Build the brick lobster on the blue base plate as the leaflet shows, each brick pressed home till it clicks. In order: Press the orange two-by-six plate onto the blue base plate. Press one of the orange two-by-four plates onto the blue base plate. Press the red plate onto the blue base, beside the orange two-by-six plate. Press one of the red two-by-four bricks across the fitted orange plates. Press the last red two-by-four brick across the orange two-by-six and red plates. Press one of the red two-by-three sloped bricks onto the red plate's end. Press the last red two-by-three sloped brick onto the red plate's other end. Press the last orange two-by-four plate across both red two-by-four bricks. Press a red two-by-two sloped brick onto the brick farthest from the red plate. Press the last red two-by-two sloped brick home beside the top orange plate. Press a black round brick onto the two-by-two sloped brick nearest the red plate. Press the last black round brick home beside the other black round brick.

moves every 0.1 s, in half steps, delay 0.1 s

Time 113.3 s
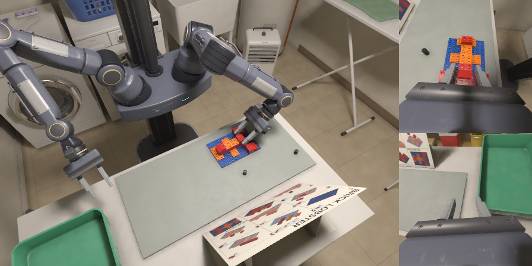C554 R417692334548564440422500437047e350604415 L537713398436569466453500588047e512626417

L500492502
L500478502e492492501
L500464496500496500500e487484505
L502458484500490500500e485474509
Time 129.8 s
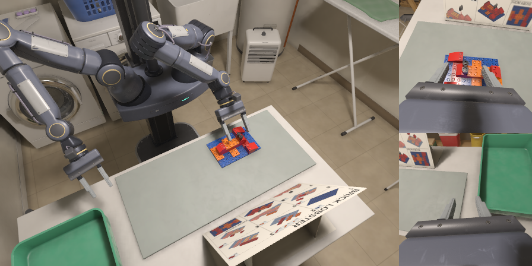C554 R417692334548564440422500437047e350604415 L537708398535566434412500453080e457619431

L502490502
L502476502
L513458511500502500500e514458520
L534444524498504500500e541446514
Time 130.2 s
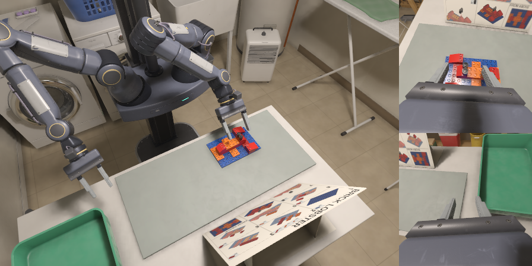C554 R417692334548564440422500437047e350604415 L537706398535566434412500453080e458616432

L557440534498506500500e570440507
L572446542498508500500e588446501
L576452546498510500500e599456500
L578456548498510500500e600462504
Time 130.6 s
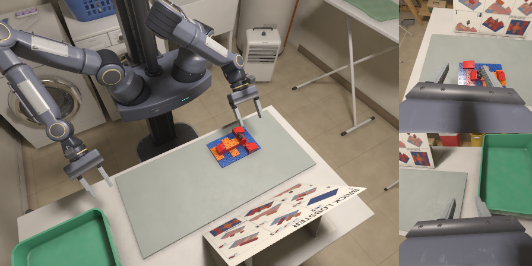C554 R418692334548564440422500437047e350604415 L550693406532566431409500458080e471604434

L581458551498510500500e602466508
L579460548498510500500e597472514
L570466541498508500500e581480516
L557474534500506500500e563486514
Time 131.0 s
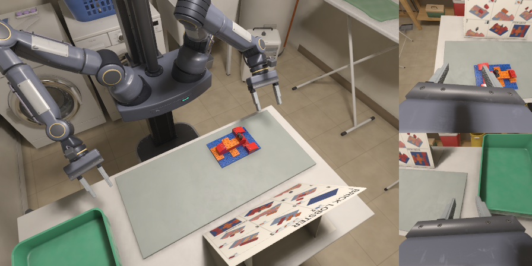C554 R418692334548564440422500437047e350604415 L567684416526565428406500465080e494596436

L536482524500504498500e539492510
L515492512e516498504
hold
hold
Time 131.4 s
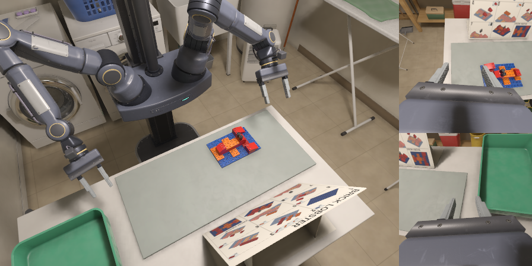C554 R417692334548564440422500437047e350604415 L573681420525564428405500468080e503594438

hold
hold
hold
hold
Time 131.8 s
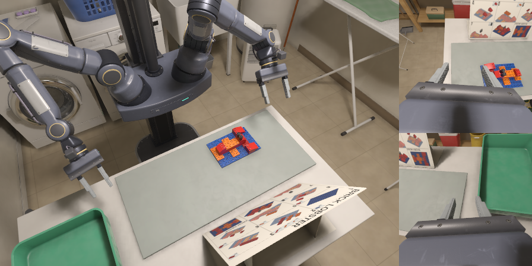C554 R418692334548564440422500437047e350604415 L573681420525564428405500467080e503594438

hold
hold
hold
hold
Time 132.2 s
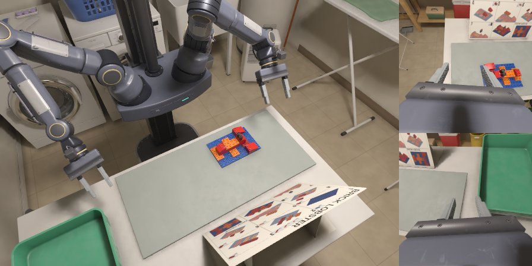C554 R418692334548564440422500437047e350604415 L573681420525564428405500467080e503594438

done
